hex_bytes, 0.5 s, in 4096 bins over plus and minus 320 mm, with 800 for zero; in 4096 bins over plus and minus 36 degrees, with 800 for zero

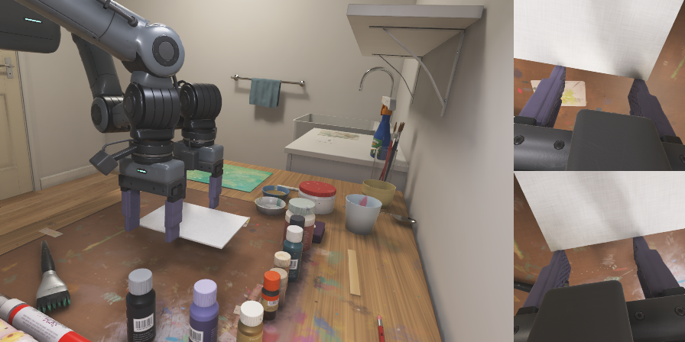R -160 263 492, -1 100 -2, 94 0 -33, 72. L -109 263 637, 0 100 2, -94 -1 33, 72. Base. Camera 332, 2 29 96, 100 -8 0

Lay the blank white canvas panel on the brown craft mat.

8008008008008008003BE8008008008008008003C28007AE801
